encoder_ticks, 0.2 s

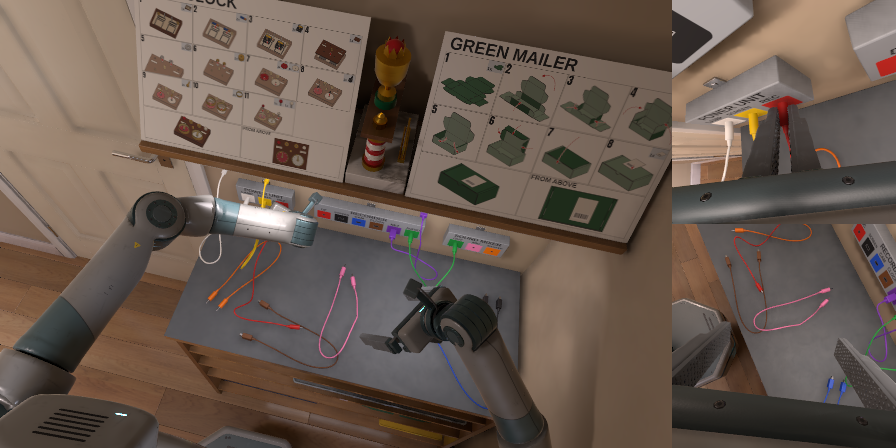R joints 33 63 -3 132 97 -99 -4, 459 -324 342, 27 43 -86, 85 -53 0, 128. L joints 89 -5 -123 66 58 -77 75, 791 17 134, 60 40 -69, -1 -86 -51, 11. Torso joints 765. Base. Camera 81 -250 1285, 52 8 -85, 21 -98 4
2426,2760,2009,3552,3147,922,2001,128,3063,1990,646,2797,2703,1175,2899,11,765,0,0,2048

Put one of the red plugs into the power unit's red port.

2427,2759,2007,3548,3145,921,1999,128,3061,1991,645,2790,2690,1186,2900,0,765,0,0,2048
